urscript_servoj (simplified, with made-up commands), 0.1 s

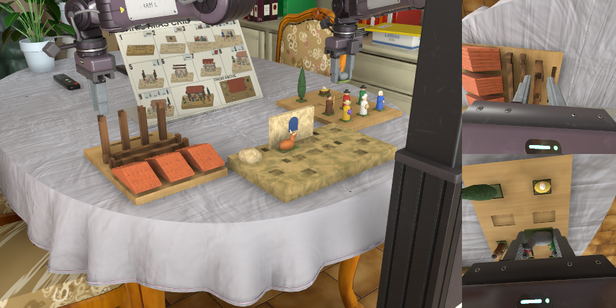R joints 5 2 19 76 -2 -80 -16, 453 -355 862, 0 0 -100, -1 -100 0, 49. L joints 19 4 16 66 15 -85 59, 524 366 907, 0 0 -100, 100 -1 0, 28. Torso joints 945. Base. Camera -487 718 1252, 74 -52 -42, -58 -81 -2
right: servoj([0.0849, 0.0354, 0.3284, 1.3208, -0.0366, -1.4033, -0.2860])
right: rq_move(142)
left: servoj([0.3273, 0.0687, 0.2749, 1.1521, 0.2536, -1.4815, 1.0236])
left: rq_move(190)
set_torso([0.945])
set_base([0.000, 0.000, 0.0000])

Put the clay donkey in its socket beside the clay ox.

right: servoj([-0.0415, -0.0097, 0.2711, 1.4943, -0.0113, -1.4464, -0.2518])
right: rq_move(164)
left: servoj([0.3269, 0.0685, 0.2753, 1.1532, 0.2535, -1.4815, 1.0234])
